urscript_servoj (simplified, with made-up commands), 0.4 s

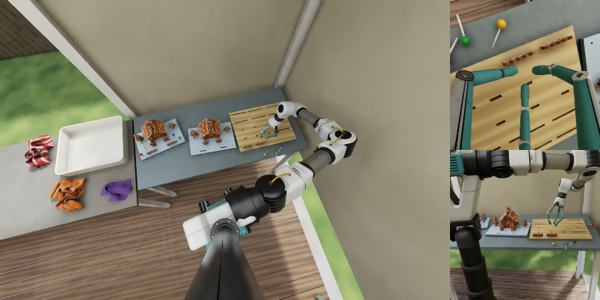R joints 62 84 -92 81 -71 64 137, 396 -502 101, -2 27 -96, 86 50 12, 29, tips 0 -21 200, 18 10 200, -18 10 199. Torso joints 526. Base. Camera 25 -36 1187, 33 -14 -93, -40 -92 -1
servoj([1.0876, 1.4725, -1.6096, 1.4114, -1.2359, 1.1112, 2.3934])
rq_move(213)
set_thumb([0.000, -0.021, 0.200])
set_index([0.018, 0.010, 0.200])
set_middle([-0.018, 0.010, 0.199])
set_torso([0.526])
set_base([0.000, 0.000, 0.0000])

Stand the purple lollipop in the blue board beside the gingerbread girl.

servoj([0.9456, 1.5064, -1.6721, 1.1512, -0.9479, 1.1105, 2.6353])
rq_move(214)
set_middle([-0.017, 0.010, 0.199])
set_base([0.000, 0.000, 0.0003])
